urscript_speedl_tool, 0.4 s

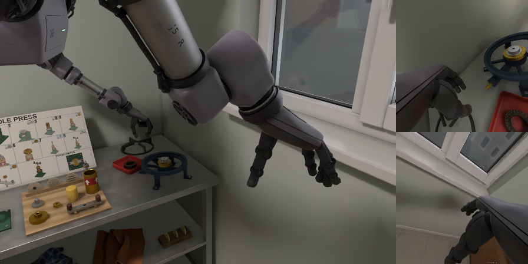R 146 262 446, 0 100 0, 98 0 21, 96, tips 15 -12 123, 26 105 124, 5 106 125, -16 106 122, -40 102 103. L -278 545 1335, -1 100 -1, -95 -1 -31, 36, tips 15 -21 125, 23 -72 125, 5 -73 125, -11 -40 66, -27 -38 59. Base. Camera 674, 0 37 93, 100 1 0

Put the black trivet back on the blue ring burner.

speedl(in_tool([0.000, 0.000, 0.000, 0.00, 0.00, 0.00]), a=5) # right
rq_move(0) # right
set_thumb([0.000, 0.000, 0.000]) # right
set_index([0.000, 0.000, 0.000]) # right
set_middle([0.000, 0.000, 0.000]) # right
set_ring([0.000, 0.000, 0.000]) # right
set_little([0.000, 0.000, 0.000]) # right
speedl(in_tool([-0.106, 0.028, 0.005, 0.01, 0.00, -1.14]), a=5) # left
rq_move(159) # left
set_thumb([0.000, 0.000, 0.000]) # left
set_index([0.000, 0.000, 0.000]) # left
set_middle([0.000, 0.000, 0.000]) # left
set_ring([0.000, 0.000, 0.000]) # left
set_little([0.000, 0.000, 0.000]) # left
set_base([0.000, 0.000, 0.000])
